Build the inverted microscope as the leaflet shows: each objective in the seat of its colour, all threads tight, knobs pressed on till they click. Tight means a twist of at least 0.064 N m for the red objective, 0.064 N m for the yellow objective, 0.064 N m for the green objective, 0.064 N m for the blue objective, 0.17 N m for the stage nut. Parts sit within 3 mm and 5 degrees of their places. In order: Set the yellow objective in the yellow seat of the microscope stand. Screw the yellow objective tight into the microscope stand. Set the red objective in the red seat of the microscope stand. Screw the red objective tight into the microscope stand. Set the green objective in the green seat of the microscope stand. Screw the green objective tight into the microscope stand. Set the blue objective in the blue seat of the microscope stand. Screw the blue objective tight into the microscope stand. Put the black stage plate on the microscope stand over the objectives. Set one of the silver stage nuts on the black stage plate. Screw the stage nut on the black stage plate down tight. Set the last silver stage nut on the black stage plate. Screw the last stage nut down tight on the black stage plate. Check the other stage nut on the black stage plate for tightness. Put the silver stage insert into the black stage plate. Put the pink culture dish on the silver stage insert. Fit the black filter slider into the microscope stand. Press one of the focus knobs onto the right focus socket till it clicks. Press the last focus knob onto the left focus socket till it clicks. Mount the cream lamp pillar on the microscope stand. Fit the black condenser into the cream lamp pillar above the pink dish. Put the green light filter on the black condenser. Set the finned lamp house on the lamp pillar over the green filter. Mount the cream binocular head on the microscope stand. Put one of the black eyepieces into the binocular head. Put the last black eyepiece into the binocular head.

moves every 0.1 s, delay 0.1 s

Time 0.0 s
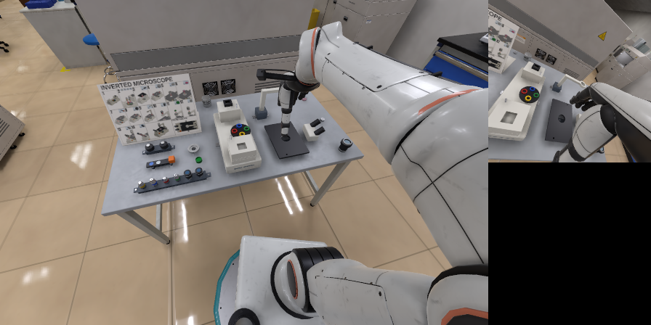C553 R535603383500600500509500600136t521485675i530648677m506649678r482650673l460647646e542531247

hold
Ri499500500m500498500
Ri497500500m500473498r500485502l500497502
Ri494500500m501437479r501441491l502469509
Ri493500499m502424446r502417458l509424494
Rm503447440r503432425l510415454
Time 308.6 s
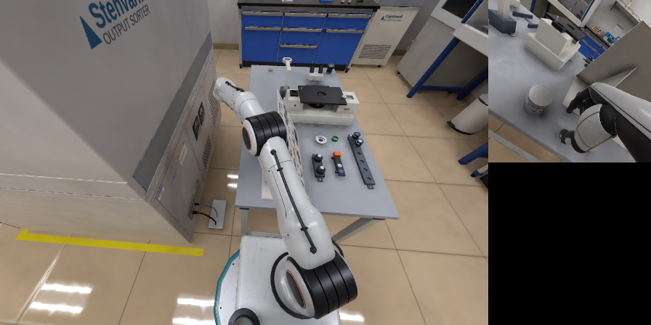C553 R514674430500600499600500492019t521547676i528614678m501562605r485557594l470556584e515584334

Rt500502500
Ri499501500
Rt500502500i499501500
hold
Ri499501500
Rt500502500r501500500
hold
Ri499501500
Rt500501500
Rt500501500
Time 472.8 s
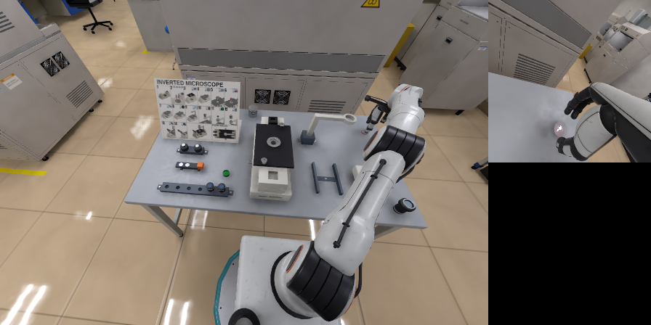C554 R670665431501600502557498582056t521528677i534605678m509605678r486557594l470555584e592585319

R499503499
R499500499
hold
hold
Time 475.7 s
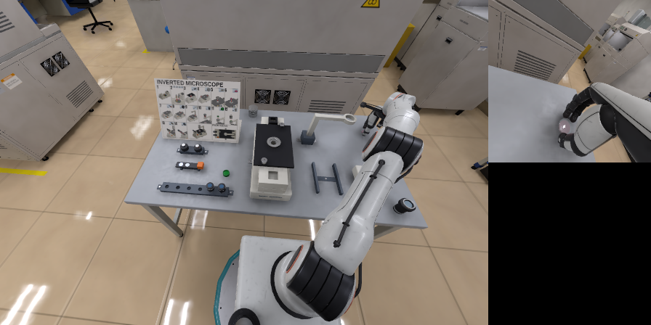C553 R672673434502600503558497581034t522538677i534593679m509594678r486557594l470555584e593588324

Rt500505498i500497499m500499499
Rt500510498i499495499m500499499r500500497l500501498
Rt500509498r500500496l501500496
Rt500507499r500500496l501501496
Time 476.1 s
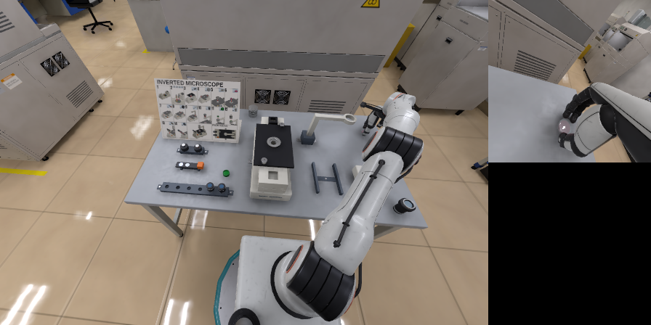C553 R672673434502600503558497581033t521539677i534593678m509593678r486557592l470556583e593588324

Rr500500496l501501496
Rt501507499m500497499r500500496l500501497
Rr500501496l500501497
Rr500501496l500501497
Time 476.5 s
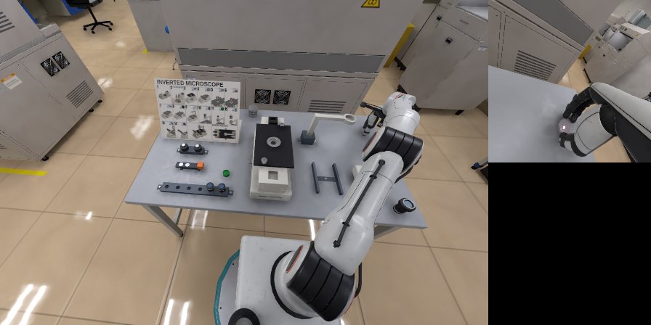C553 R672673434502600503558497581033t521539677i534593678m509593678r486557587l470557578e593588324

R499498499l500501497
R499491499r499501497
R497480499t501508498r499502498
R490464498500498500500i499495499r500502498l500501499
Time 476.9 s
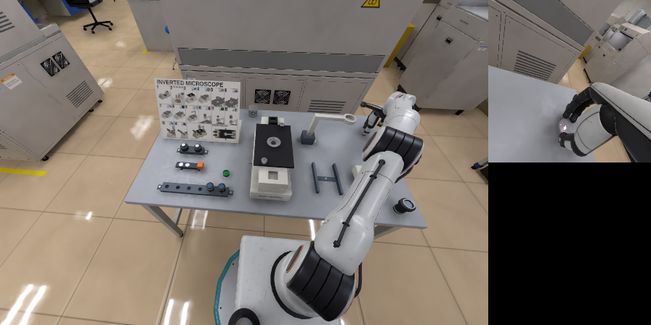C554 R670671431502600502557497582033t521539677i534593678m509593678r486558584l469558575e592586319

R481454496500496500500r500502498l500501499
R471448495500492500500i499494499m500496499r500501498l500501498
R462447495500487500500r500501498
R456449496499482500500
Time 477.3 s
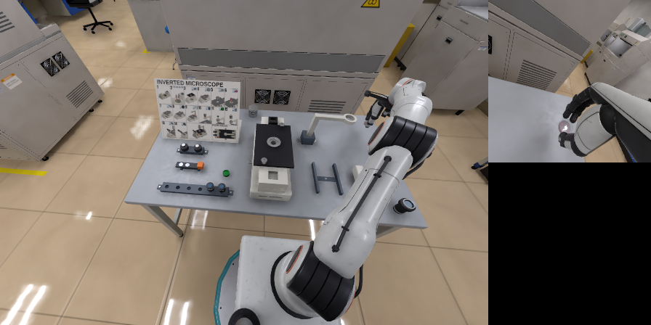C554 R660651430502600504550496587032t521539677i533593679m509593678r486560581l469559573e585569313

R454452497499479501500
R451456497499475502500
R448458496499472502500
R445462493500471501500
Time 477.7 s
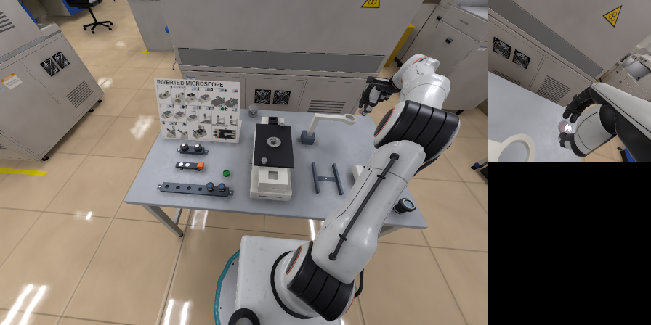C553 R645634432502600504525496597032t521539677i533592679m509593678r486561580l469559573e581561313

R444467490500470502500
R441473485499470502500
R440480481499471502500
R439487476499472502500
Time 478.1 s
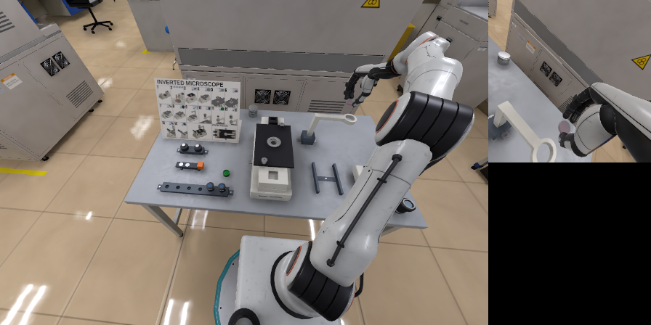C553 R618619427501600504476496597032t521539677i533592679m509593678r486561580l469559573e573551307

R441494472498474502500
R441499469498475502500
R442502467498476502500
R443506466498476502500
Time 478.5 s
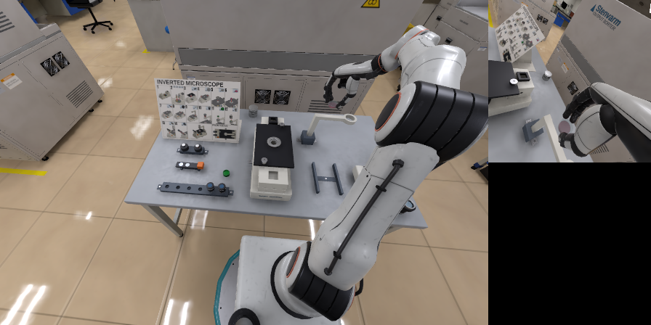C553 R593617415500600504442497581032t521539677i533592679m509593678r486561580l469559573e564543299

R444508465498477502500
R445510465498478502500
R444510465498479502500
R444511466498482502500
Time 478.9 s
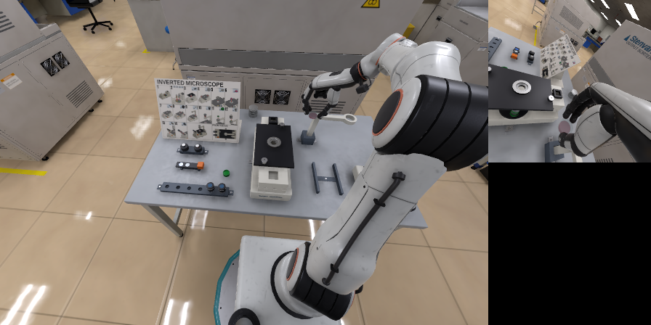C553 R569621401499600504418497557032t521539677i533592679m509593678r486561580l469559573e556537291

R444512467498485502500
R445512468498488501500
R447512471498491501500
R456511477499494502500
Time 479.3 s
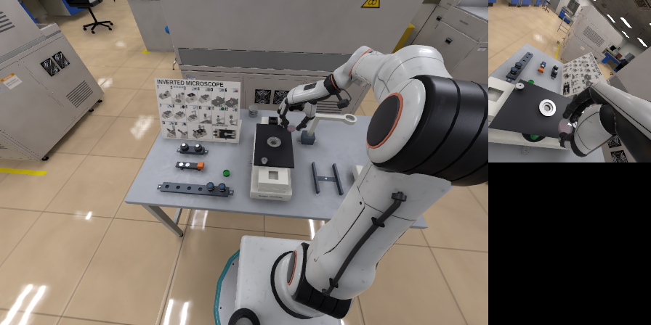C553 R545626387498600502408497539032t521539677i533592679m509593678r486561580l469559573e549533283

R469511484
R482510491499499501500
R492509496
R498507499
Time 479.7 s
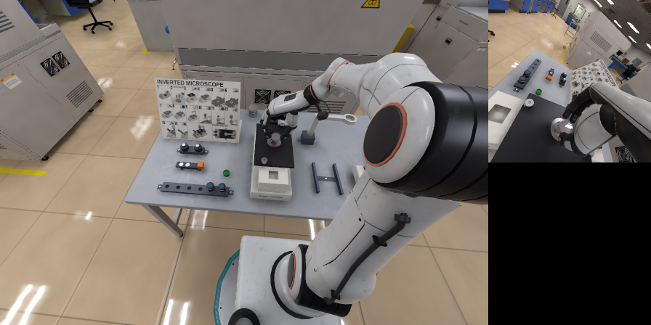C553 R533631382497600501407497536032t521539677i533592679m509593678r486561580l469559573e547533280

R500504500
hold
hold
hold
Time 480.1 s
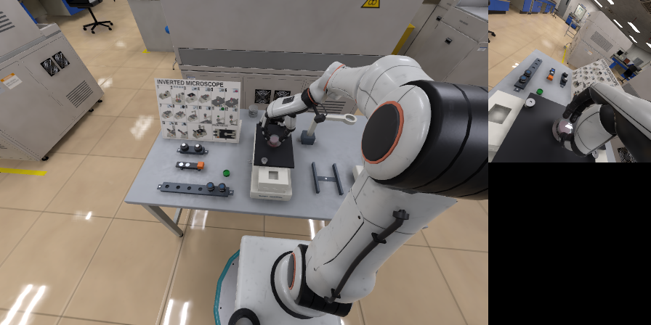C553 R533633382497600501407497536032t521539677i533592679m509593678r486561580l469559573e547533281

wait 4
R501500499
hold
hold
hold
R501500499500500501500
R502501499499500503500
R502502500499499503500
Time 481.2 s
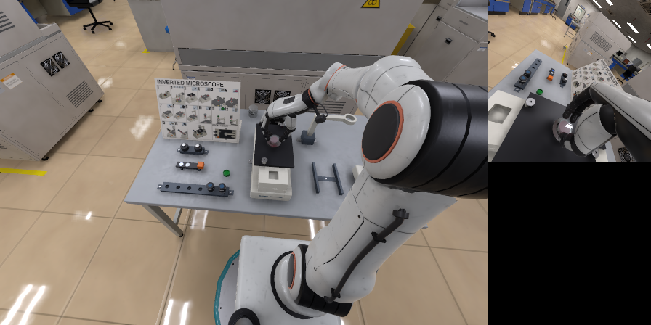C553 R533633381495600500407495536032t521539677i533592679m509593678r486561580l469559573e547533282

R502503500499499503500
R502504500499500503500
R501504499
R500504499
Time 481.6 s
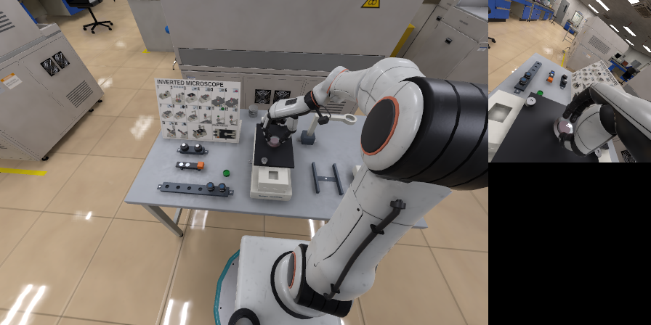C553 R534635382491600499407492535032t521539677i533592679m509593678r486561580l469559573e548534284

R500505499
R500504499
R500499499
hold
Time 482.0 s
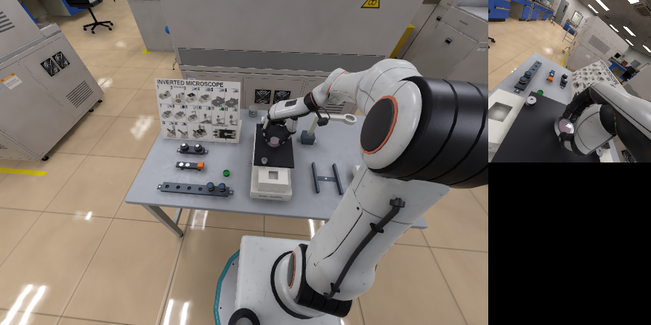C553 R534636382491600499407492535032t521539676i533592679m509593678r486561580l469559573e548534285

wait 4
Rt501505499i500496499m500498499
Rt500501500i500499500m500499500
Rt500499500i500501500m500501500
Rt500499500i500502500m500502500
Rt500498500i500502500m500502500
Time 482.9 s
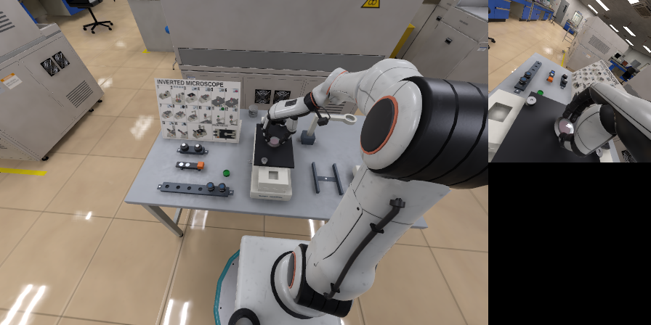C553 R533636382491600499407492535035t521538677i534594679m509594678r486561580l469559573e548534284

Rt500497500i500503500m500503500
Rt500492500i499508500m500506500r500499502l500499502
Rr500498506l500500504
Rt500497500i500504499r500498505l500499505
